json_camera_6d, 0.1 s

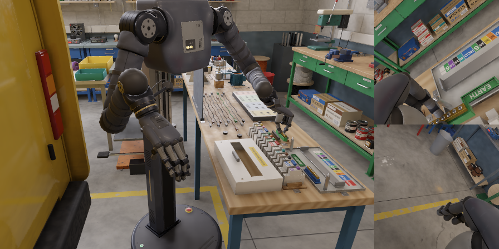R -46 101 703, 0 91 41, 73 28 -62, 96, tips 15 -12 123, 21 106 124, 4 106 125, -13 107 122, -28 104 102. L 428 29 1239, 0 91 42, -99 6 -13, 0, tips 15 -36 124, 16 -55 125, 7 -45 64, -10 -42 56, -22 -42 51. Base. Camera 664, 0 -91 -41
{"right": {"position": [-0.046, 0.101, 0.703], "rotation": [0.681, -0.303, 0.667, 0.733, 0.280, -0.620], "gripper": 0.096, "thumb": [0.015, -0.012, 0.123], "index": [0.021, 0.106, 0.124], "middle": [0.004, 0.106, 0.125], "ring": [-0.013, 0.107, 0.122], "little": [-0.028, 0.104, 0.102]}, "left": {"position": [0.428, 0.029, 1.239], "rotation": [0.148, 0.414, -0.898, -0.989, 0.064, -0.133], "gripper": 0.000, "thumb": [0.015, -0.036, 0.124], "index": [0.016, -0.055, 0.125], "middle": [0.007, -0.045, 0.064], "ring": [-0.010, -0.042, 0.056], "little": [-0.022, -0.042, 0.051]}, "base": [0.000, 0.000, 0.000]}

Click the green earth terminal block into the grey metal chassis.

{"right": {"position": [-0.046, 0.100, 0.703], "rotation": [0.680, -0.303, 0.667, 0.733, 0.280, -0.620], "gripper": 0.096, "thumb": [0.015, -0.012, 0.123], "index": [0.021, 0.106, 0.124], "middle": [0.004, 0.106, 0.125], "ring": [-0.013, 0.107, 0.122], "little": [-0.028, 0.104, 0.102]}, "left": {"position": [0.468, 0.046, 1.213], "rotation": [0.130, 0.416, -0.900, -0.991, 0.056, -0.118], "gripper": 0.000, "thumb": [0.017, -0.050, 0.119], "index": [0.019, -0.042, 0.120], "middle": [0.007, -0.044, 0.064], "ring": [-0.010, -0.042, 0.057], "little": [-0.021, -0.042, 0.052]}, "base": [0.000, 0.000, 0.000]}
